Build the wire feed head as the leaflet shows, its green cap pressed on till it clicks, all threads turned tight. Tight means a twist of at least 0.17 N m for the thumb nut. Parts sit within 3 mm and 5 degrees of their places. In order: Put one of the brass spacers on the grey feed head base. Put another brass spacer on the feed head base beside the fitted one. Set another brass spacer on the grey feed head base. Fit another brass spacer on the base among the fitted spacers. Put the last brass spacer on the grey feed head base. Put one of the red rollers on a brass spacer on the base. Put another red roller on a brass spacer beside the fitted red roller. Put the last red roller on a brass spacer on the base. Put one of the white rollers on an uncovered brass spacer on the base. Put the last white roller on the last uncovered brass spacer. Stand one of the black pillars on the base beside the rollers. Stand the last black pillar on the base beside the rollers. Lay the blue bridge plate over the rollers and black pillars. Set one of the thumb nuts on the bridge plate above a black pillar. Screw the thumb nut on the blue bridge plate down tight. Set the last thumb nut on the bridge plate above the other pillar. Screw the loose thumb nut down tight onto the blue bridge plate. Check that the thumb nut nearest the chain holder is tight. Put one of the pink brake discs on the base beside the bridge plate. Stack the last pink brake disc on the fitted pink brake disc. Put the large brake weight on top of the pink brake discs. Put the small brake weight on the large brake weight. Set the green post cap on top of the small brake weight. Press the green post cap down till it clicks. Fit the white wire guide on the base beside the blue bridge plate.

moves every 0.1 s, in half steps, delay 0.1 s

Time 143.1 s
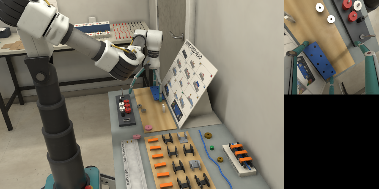C529 R502670564485599498439492579175t500403699i584548700m417548700e478593480

R499498503e555424492
Re561406497
Re557398502
Re550396512
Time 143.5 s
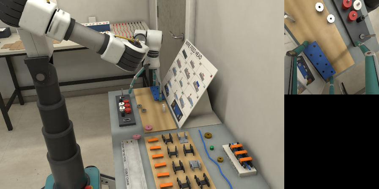C529 R501671564485599498439493579175t500403699i584548700m417548700e488578480

Re542394524
Re533392532
Re524392542
Re513396549
